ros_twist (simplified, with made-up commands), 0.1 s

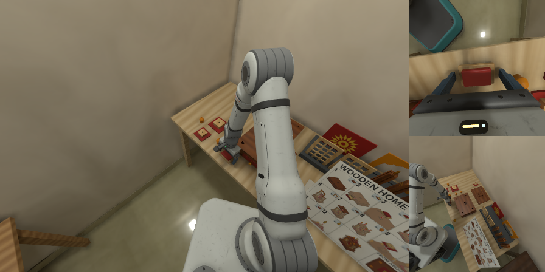R 459 161 28, 0 0 -100, 58 81 0, 101. Base. Camera -5 169 819, 57 15 -81, 26 -97 0

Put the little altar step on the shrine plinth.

twist: {linear: {x: -0.004, y: -0.001, z: -0.002}, angular: {x: 0.00, y: 0.00, z: 0.00}}
gripper: {position: 0.061}
cmd_vel: {linear: {x: 0.000, y: 0.000}, angular: {z: 0.00}}
